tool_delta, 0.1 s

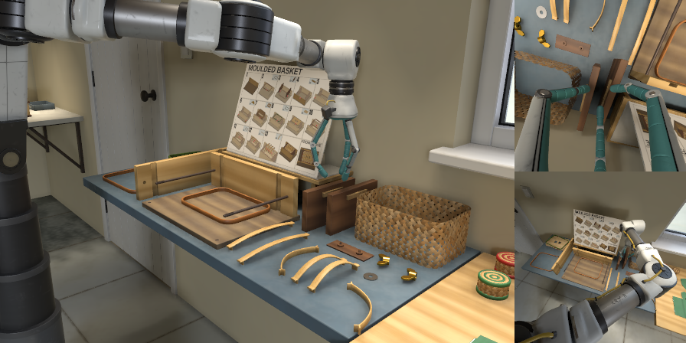R 205 333 1106, 0 100 1, -45 0 89, 46, tips 0 -30 199, 26 14 199, -25 15 199. Base. Camera 483, 0 28 96, 100 0 0

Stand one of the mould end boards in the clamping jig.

R454494512501500474501t500499500i500500500m500500500 B500500500
